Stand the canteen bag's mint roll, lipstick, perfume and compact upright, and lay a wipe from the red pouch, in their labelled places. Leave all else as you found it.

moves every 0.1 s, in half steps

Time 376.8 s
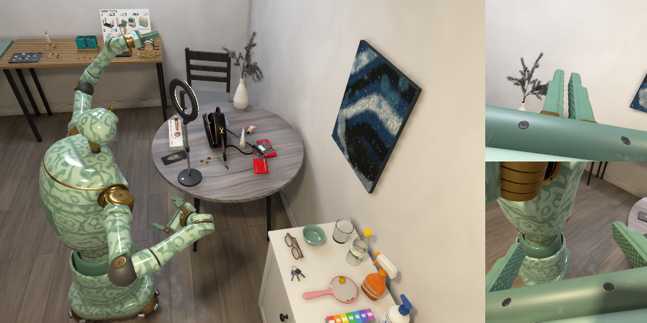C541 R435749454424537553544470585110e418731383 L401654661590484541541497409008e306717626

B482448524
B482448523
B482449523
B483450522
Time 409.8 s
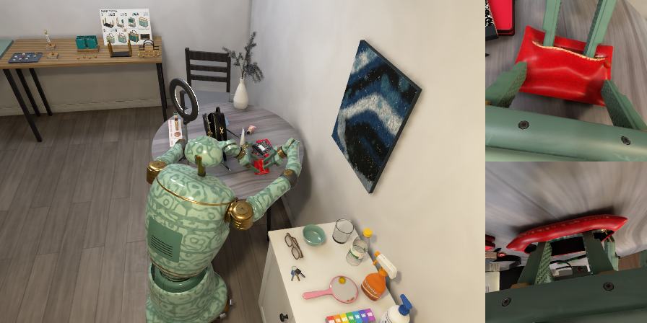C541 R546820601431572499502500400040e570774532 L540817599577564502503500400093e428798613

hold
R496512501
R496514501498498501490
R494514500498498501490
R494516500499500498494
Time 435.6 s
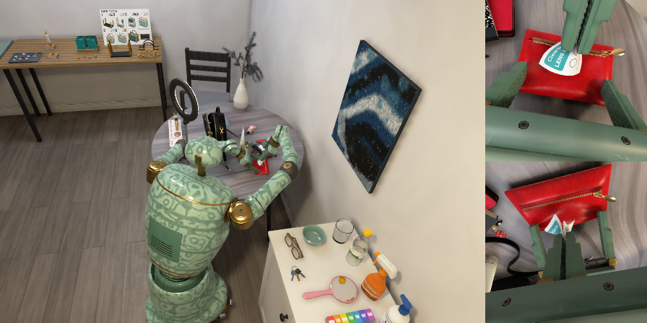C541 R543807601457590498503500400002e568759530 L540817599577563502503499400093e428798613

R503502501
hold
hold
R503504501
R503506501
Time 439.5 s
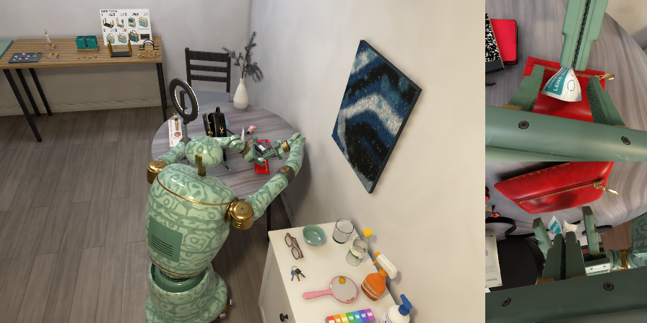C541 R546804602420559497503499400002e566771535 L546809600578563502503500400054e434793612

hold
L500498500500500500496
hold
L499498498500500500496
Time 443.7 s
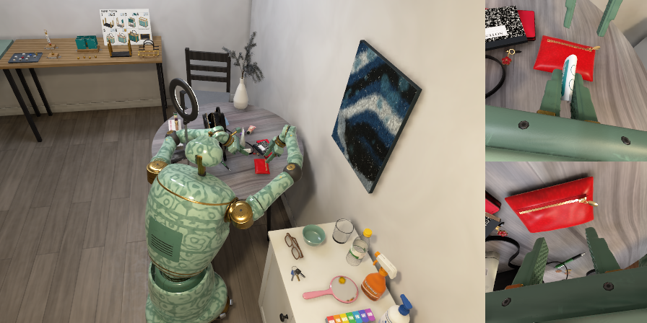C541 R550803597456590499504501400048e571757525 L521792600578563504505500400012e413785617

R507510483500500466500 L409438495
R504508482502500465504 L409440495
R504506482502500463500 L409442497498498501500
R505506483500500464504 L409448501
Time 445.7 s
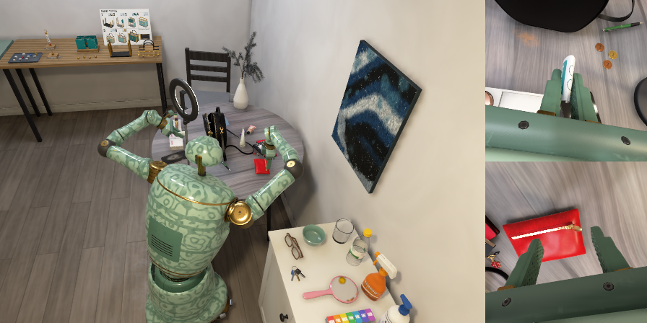C541 R552806591500600500504500400060e570748521 L425793634576564510514499401012e338771572

L416542550501498502500
L435532538501498502500
L470514517
hold
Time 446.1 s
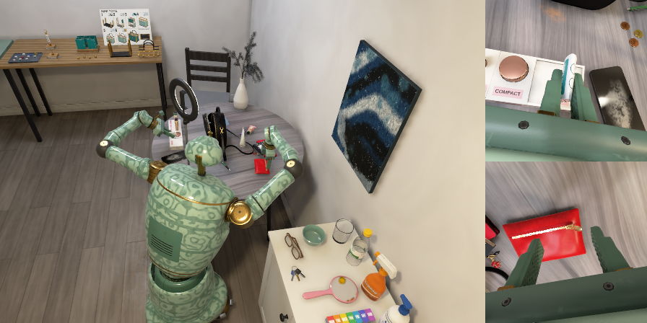C541 R552806591500600500504500400060e570748521 L412800642576564512515500401012e337771571

L502498499
hold
L503506501
L505520502
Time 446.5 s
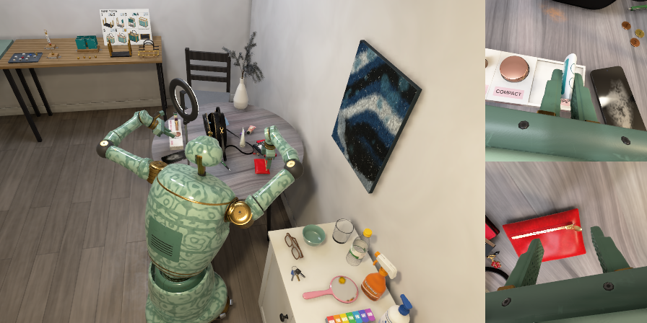C541 R552806591500600500504500400060e570748521 L413801642576564512515500401012e338771571

L508530504
L508534504
L508532504
L508532504
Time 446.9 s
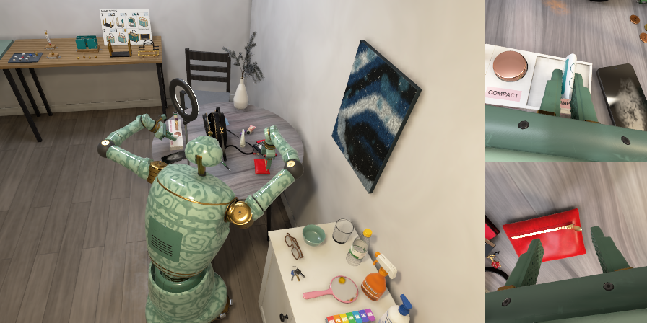C541 R552806591500600500504500400060e570748521 L414808643576564512515500401012e338772573

L505524502
hold
L499500498500500500518
hold
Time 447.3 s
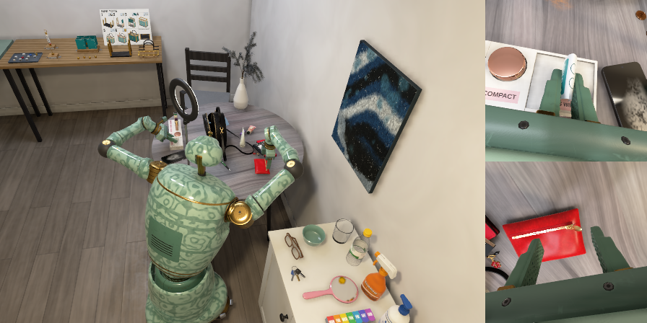C541 R552806591500600500504500400060e570748521 L415811644576564512515500401013e338772573

hold
hold
L500498500500500500520
hold
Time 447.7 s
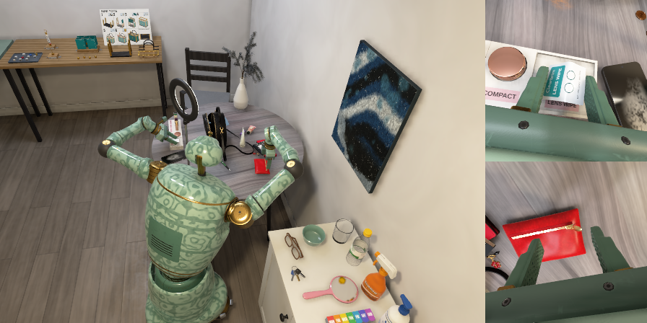C541 R552806591500600500504500400060e570748521 L415811644576564512515500401044e338772573

hold
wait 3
L499494498500500500506
L499484498
L499458498500498500506
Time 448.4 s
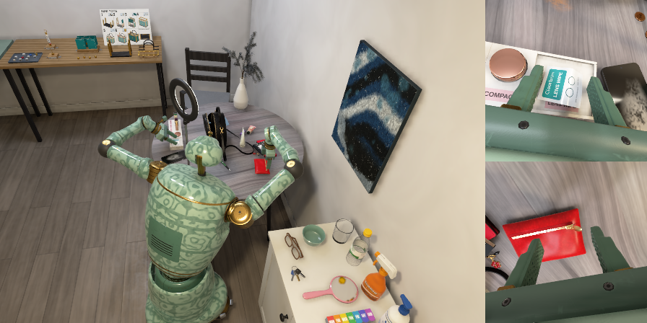C541 R552806591500600500504500400060e570748521 L415810644576564512515500401056e338772573

L500424500
L500426500
L500462500
L502490499
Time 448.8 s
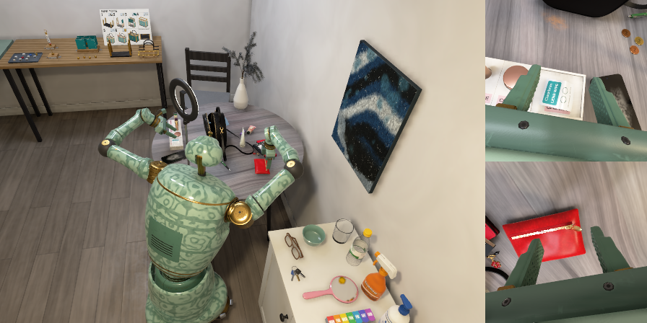C541 R552806591500600500504500400060e570748521 L415798644576564512516500401062e339772574

hold
L499498498
L516488486500502500504
L546470464
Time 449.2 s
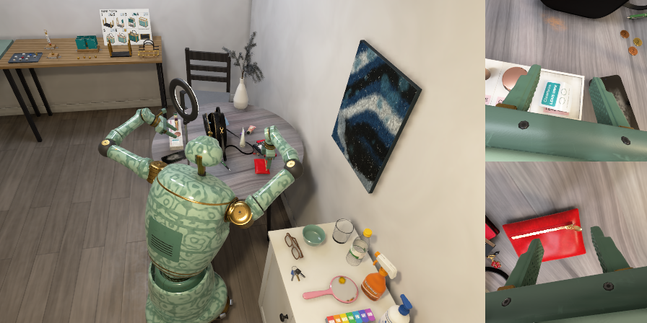C541 R552806591500600500504500400060e570748521 L417796643576564512516499401066e339771574

L571456449500502500504
L576450445502502499500
L575452443502502499503
L575452443500504500500
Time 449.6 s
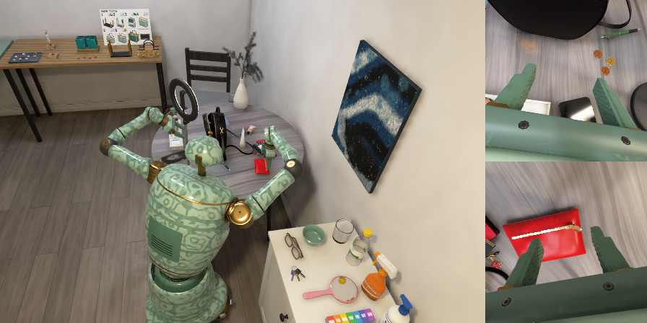C541 R552806591500600500504500400060e570748521 L430788633576564511515500401073e340772577

L576452445500504500504
L576452445
L576452445499502498503e548518568
L576450445
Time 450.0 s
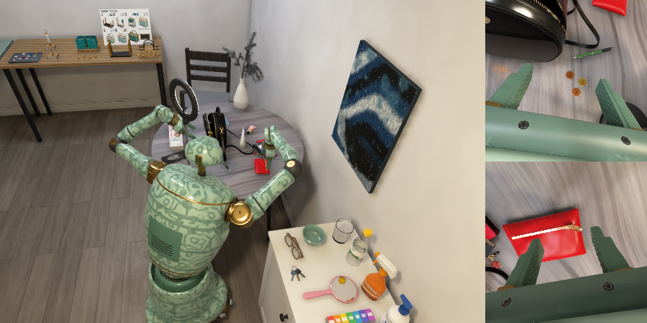C541 R552806591500600500504500400060e570748521 L449776619576565509512500401080e349777590

L575456447499504498504
L575466449
L577474455500502500504
L577484461500502500500
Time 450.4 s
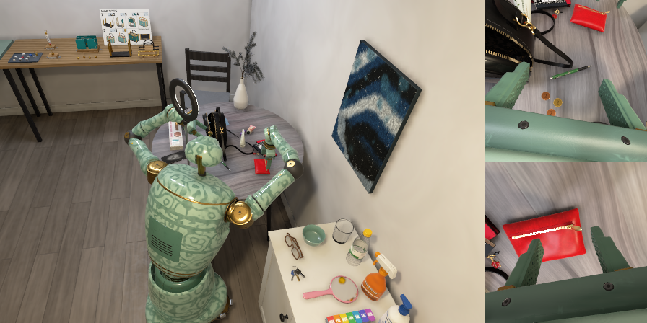C541 R552806591500600500504500400060e570748521 L465769608576565508510500401088e366777605

L577494466
L578506469501504497500
L578516476
L579526482500502500500
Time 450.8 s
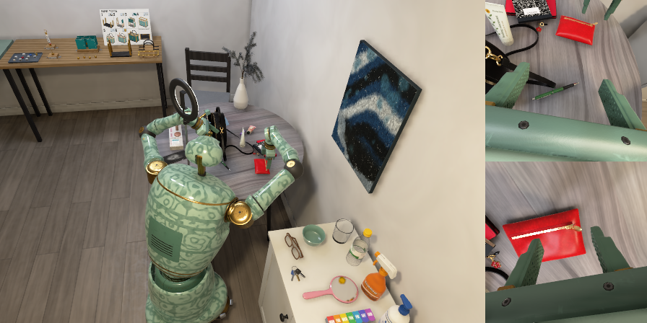C541 R552806591500600500504500400060e570748521 L483770601576564506508500400088e383775613

L579538488500502500500
L580548492
L580556497499502498500
L580562498
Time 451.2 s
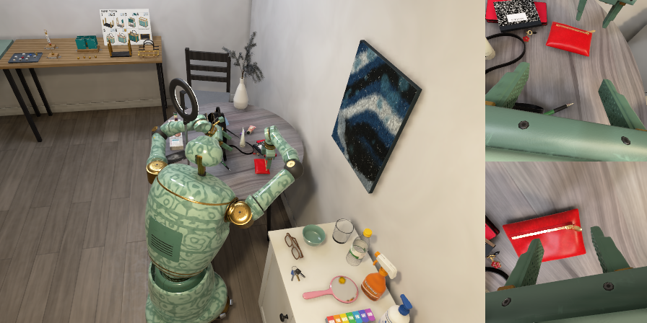C541 R552806591500600500504500400060e570748521 L501780599576565505507500400088e398779617

L581564500502502499500
L581564500502504499500
L581566500
L579566501500502500500e561530493
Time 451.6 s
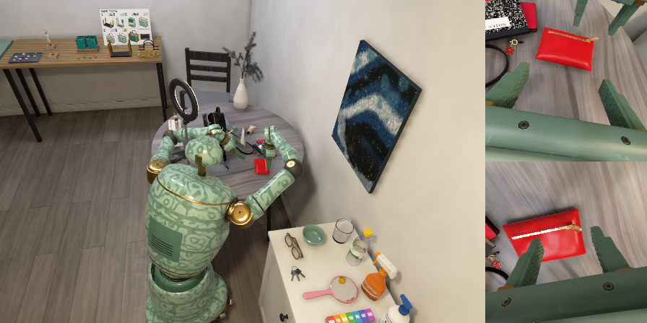C541 R552806591500600500504500400060e570748521 L519794599576564503504500400088e413787617

L579564501
L579564501502502499500
L560552502
L529526502
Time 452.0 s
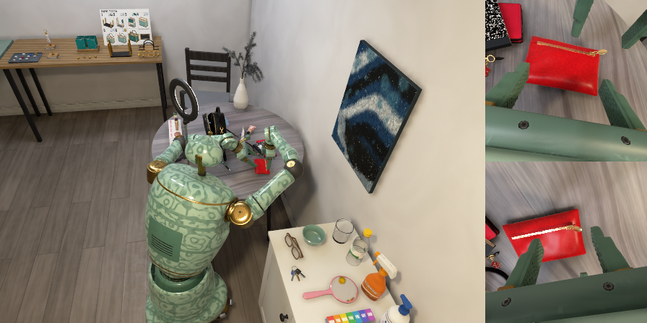C541 R552806591500600500504500400060e570748521 L536807599576565502503500400088e426793614

hold
hold
hold
hold
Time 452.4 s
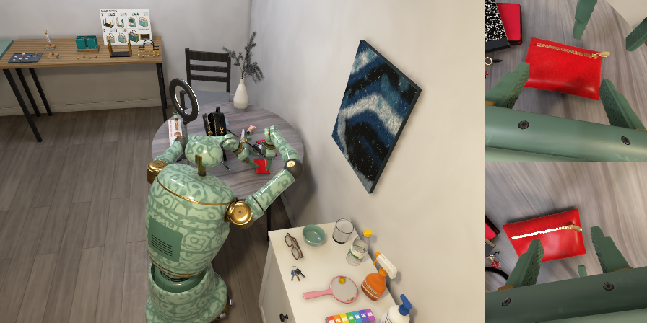C541 R552806591500600500504500400060e570748521 L537808599576564503503500400088e427793614

R499512496500500500494 L508526499
R498522494 L517554500
R499518496 L513556500
L503536501
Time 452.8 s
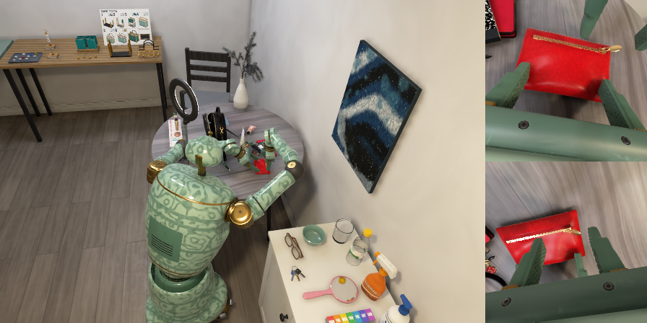C541 R552809591500600500504500400054e571749521 L539816599577564503503500400087e428798613

L497522499
hold
hold
L498514501
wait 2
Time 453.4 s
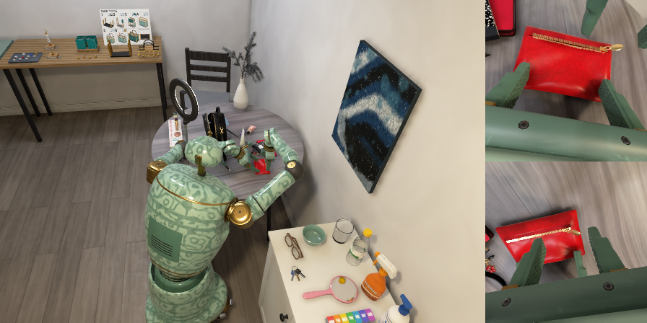C541 R551809591500600500504500400054e571749521 L539817599578563503503500400087e427800612

R501500502
hold
R501498502
hold
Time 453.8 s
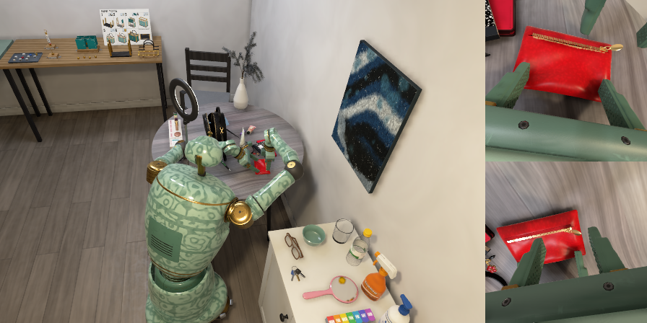C541 R552809591500600500504500400054e571749521 L539817599578563503503500400087e427800612

hold
hold
R500520500
R501536502500500500460
R501526502498502501460
